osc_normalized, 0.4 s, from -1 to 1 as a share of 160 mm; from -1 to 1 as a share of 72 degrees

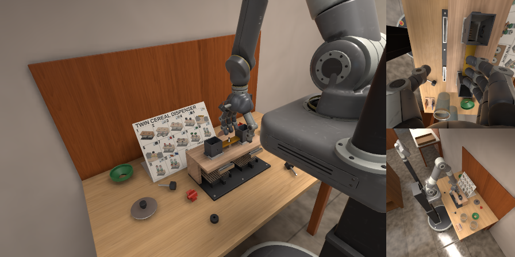R 386 0 249, -1 0 -100, 100 0 -1, 81, tips 0 -59 176, 30 43 178, 0 45 178, -30 44 178. Base. Camera -138 524 678, 76 -44 -48, -54 -84 -8

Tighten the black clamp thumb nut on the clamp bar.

[0.001, -0.002, 0.003, 0.000, 0.000, 0.000, 0.30, 0.000, 0.080, 0.000, 0.000, -0.038, 0.001, 0.000, -0.046, 0.001, 0.000, -0.046, 0.001, -0.289, 0.000, 0.000]
